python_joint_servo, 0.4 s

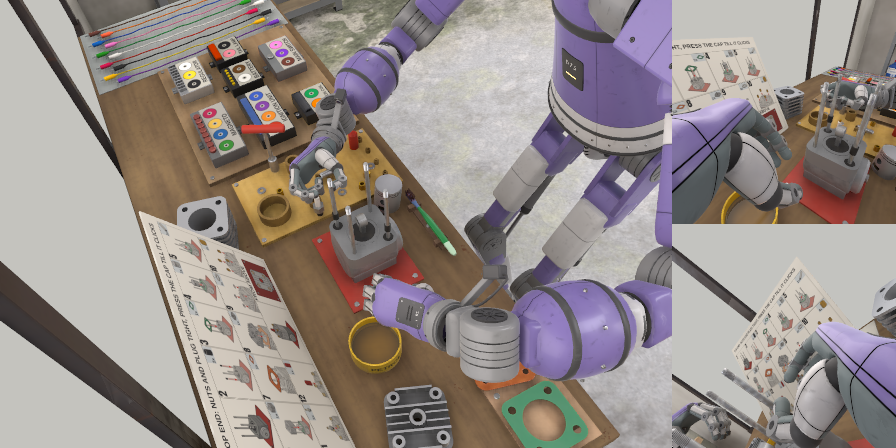R joints 33 35 -31 92 139 -25 -18, 500 -57 148, 4 100 -3, 100 -3 6, 10, tips 18 29 106, 18 65 108, 7 44 74, -10 40 66. L joints 47 41 -16 90 95 -75 -16, 479 170 153, -29 -55 -78, -78 61 -14, 28, tips 15 -25 125, 21 -69 125, 4 -68 125, -13 -69 122. Torso joints 466. Base. Camera 678 537 891, -18 -57 -80, -89 43 -11
right.servo_j([0.571, 0.611, -0.540, 1.605, 2.426, -0.444, -0.321])
right.gripper.move(0.010)
right.move_thumb(0.018, 0.029, 0.106)
right.move_index(0.018, 0.065, 0.108)
right.move_middle(0.007, 0.044, 0.074)
right.move_ring(-0.010, 0.040, 0.066)
left.servo_j([0.812, 0.708, -0.276, 1.566, 1.653, -1.308, -0.277])
left.gripper.move(0.028)
left.move_thumb(0.015, -0.025, 0.125)
left.move_index(0.021, -0.069, 0.125)
left.move_middle(0.004, -0.068, 0.125)
left.move_ring(-0.013, -0.069, 0.122)
torso.move(0.466)
base.move(0.000, 0.000, 0.000)

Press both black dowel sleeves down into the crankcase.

right.gripper.move(0.055)
right.move_thumb(0.017, -0.005, 0.125)
right.move_index(0.015, 0.101, 0.125)
right.move_middle(0.007, 0.045, 0.073)
right.move_ring(-0.010, 0.040, 0.065)
left.gripper.move(0.029)
left.move_index(0.021, -0.068, 0.125)
